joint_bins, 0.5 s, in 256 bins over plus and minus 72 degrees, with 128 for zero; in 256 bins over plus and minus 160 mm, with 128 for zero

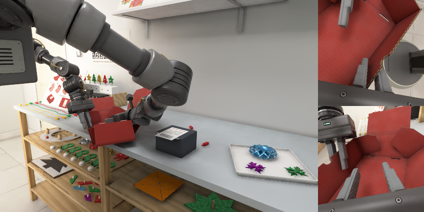R joints 56 33 -96 83 -4 25 -128, 532 -26 865, 12 95 -28, 99 -12 1, 47. L joints 79 26 -112 99 -38 3 -119, 453 53 844, -12 -52 -85, -99 17 4, 14. Torso joints 784. Base. Camera -158 -707 1149, 83 51 -22, 52 -85 1

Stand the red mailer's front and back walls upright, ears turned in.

127 127 128 127 128 128 128 107 128 128 128 129 128 127 128 77 128 128 128 128
